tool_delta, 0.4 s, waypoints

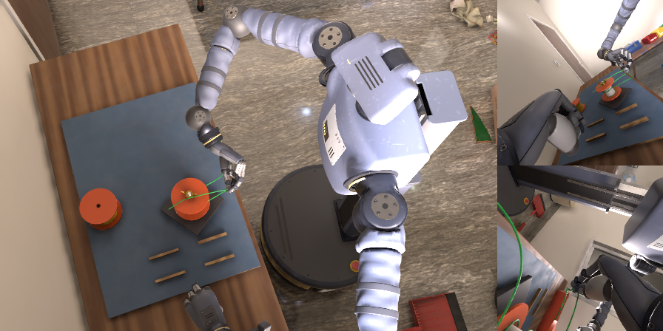R -36 1433 491, -6 42 -91, 100 6 -4, 0, tips 17 44 125, 25 50 126, 7 47 126, -10 43 56, -22 42 51. L -100 1374 187, -24 87 44, 42 50 -76, 0, tips 21 -45 81, 17 -48 124, 6 -43 75, -10 -40 66, -23 -38 60. Base. Camera 2355, 1 93 36, 100 -1 0

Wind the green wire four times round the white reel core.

R513480472502487481500t499512496i496491497m498495497r500500500l501499500 L501499500t500499500i500500500m500500500r500500500l500500500 B500500500
